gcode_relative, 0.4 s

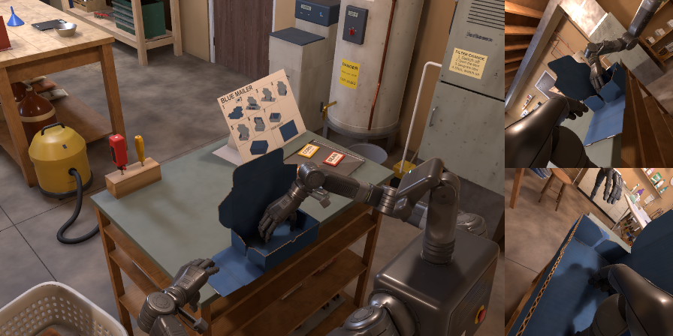R 535 -32 876, 9 -1 -100, 23 97 1, 84, tips 14 -3 124, 20 96 125, 4 96 125, -13 97 122, -27 97 106. L 490 319 924, 25 -48 -84, -22 82 -53, 96, tips 15 12 123, 21 -106 124, 4 -106 125, -13 -107 122, -28 -105 102. Base. Camera -187 827 1874, 59 -59 -55, -70 -71 2

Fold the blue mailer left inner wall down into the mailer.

T1 G91 G1 X1.0 Y-0.2 Z-0.5 A0.9 B11.8 C0.3 S84.3
T1 M100 (index) 1.0 -0.9 0.9
T2 G91 G1 X-27.9 Y8.6 Z-59.1 A-6.3 B-4.7 C-3.9 S96.0
